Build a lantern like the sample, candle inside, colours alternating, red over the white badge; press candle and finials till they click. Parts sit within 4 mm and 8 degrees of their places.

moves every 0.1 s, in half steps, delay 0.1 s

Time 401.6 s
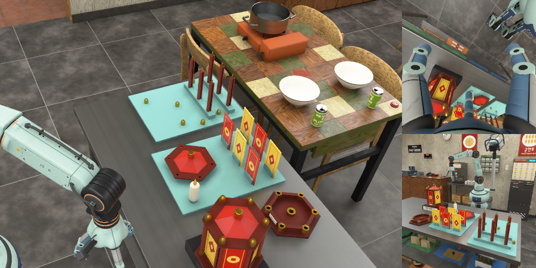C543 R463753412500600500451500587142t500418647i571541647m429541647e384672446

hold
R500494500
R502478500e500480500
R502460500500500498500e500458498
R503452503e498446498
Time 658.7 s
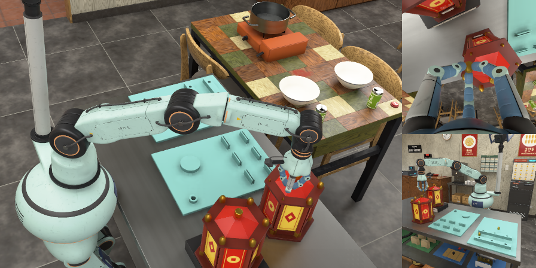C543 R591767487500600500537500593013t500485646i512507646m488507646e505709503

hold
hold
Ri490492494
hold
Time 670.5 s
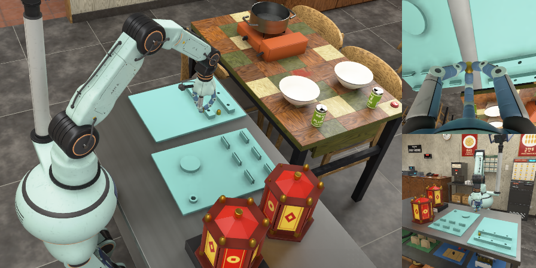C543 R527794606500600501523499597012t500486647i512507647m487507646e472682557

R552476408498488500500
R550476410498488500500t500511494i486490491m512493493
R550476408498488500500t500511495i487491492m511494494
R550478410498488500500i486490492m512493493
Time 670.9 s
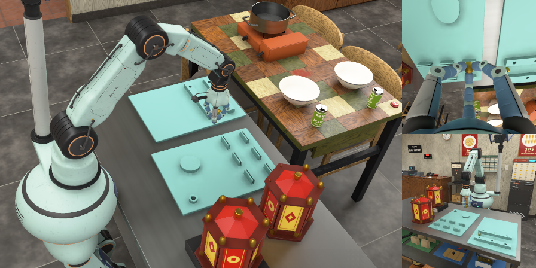C543 R538788585500600501514499599013t500486647i512507647m487507646e475679546

R552476408498488500500i487491492
R552476410498490500500t500512494i486490491m513493492
R552476408498490500500t500511495i487491493m511494494
R550476408500488500500
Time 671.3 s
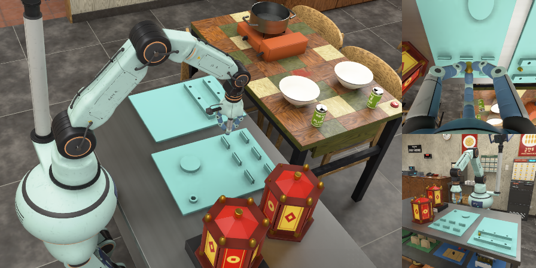C543 R550783565500600501505499600013t500485647i512507647m487507646e478678537

R550476408500488500500i486491492m512493494
R552476408498490500500i487491492m511494494
R552478410498490500500t500512494i486490491m512493493
R552478408498490500500t500513494i484489490m514492492
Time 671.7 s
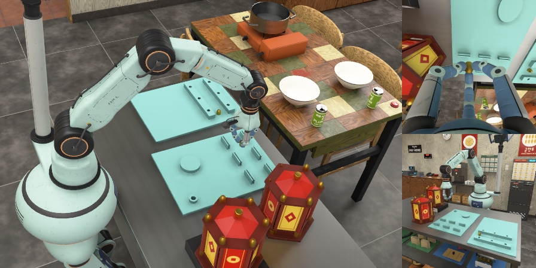C543 R561778544500600501496499600013t500486647i512507647m487507646e483679529

R553476406498492498500t500511495i487491492m511493494
R550478408500492498500m512493493
R550480410500492500500m511494494
R547484415498494500500t500512494i486490491m513493493
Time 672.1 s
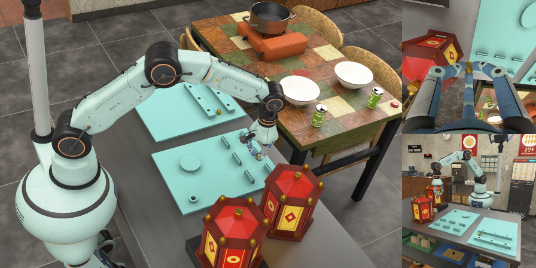C543 R573773524500600501489499599013t500486647i512507647m487507646e489684520

R536500438498496500500m512493493
R524512460t500513493i485489490m513492492
R512512482t500512494i487491492m512493493
R503504494t500511495m511494494
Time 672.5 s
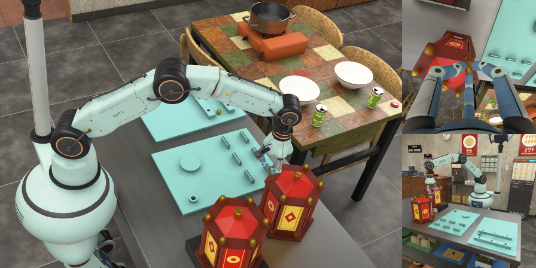C543 R581772509499600500486500599012t500486647i512507647m487507646e496692514

hold
Rm511493494
R498502500t500513493i485489490m513492492
R496512499t500518490i479486485m519488487
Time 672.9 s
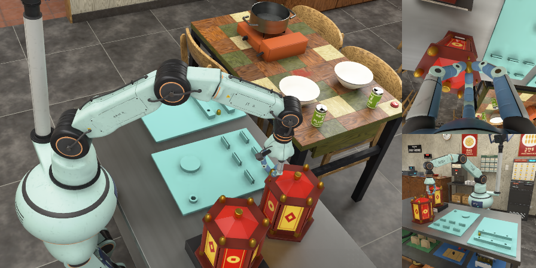C543 R581773509500600500486500599012t500486647i512507647m487507646e496692514

R493522497i478486484m520488486
R494524497t500518490
R498518498
R500518500
